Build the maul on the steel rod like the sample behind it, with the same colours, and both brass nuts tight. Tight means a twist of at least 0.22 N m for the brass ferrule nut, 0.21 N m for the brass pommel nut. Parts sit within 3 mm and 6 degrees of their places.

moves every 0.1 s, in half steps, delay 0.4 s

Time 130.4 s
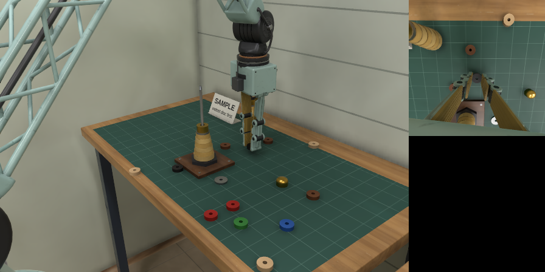C525 R533619513500600500549500413028e479456441

R459404482497478503500
R459406483497480503500
R458406484497480503500
R455406483496478502500
R446416478496478502500
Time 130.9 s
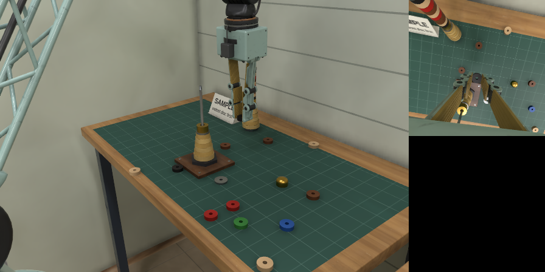C525 R523590509501600501566500425028e465441428

R438434476497478503500
R430460473499478503500
R432486472499482503500
R447500480497488503500
R468506488497492503500
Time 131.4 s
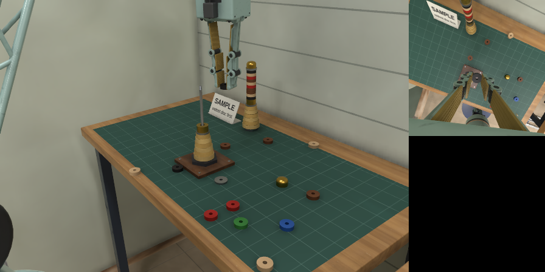C525 R509567504501600501580499441028e451430414

R487506495
R497502499
hold
hold
R500504500
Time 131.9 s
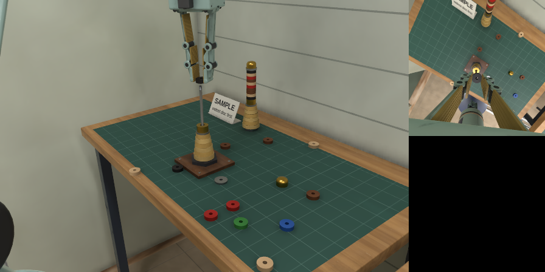C525 R497565499500600500586500450028e444426408

R500508500
R500510500
R500510500
R500514500
R500524500
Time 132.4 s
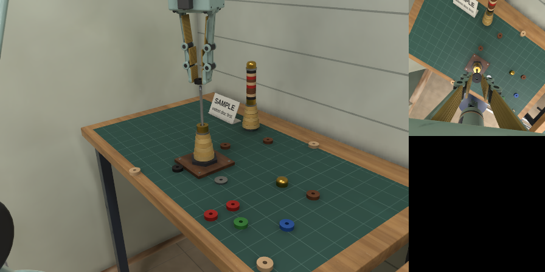C525 R497566499500600500586500450028e445426409

R500546500
R500570500
R500586500
R499588498
R500574500
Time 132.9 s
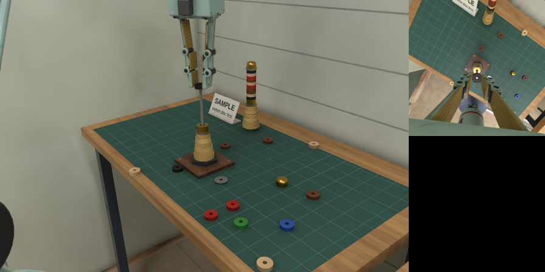C525 R497571499500600500586500450028e446428412

R500554500
R499532498
R499518498
R500506500
R500502500500500500525
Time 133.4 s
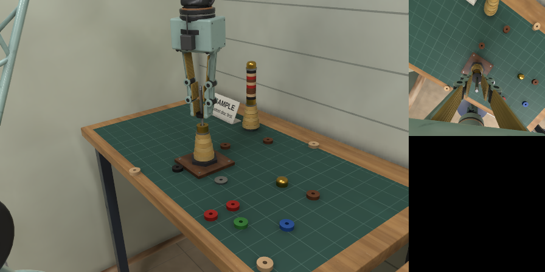C525 R497594499500600500586500450028e452433421

hold
hold
hold
hold
hold
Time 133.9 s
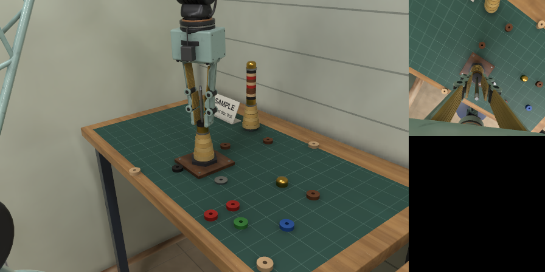C525 R497596499500600500586500450034e452434422

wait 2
R494498492
R486494478
R473486455
R461482439
R448490440
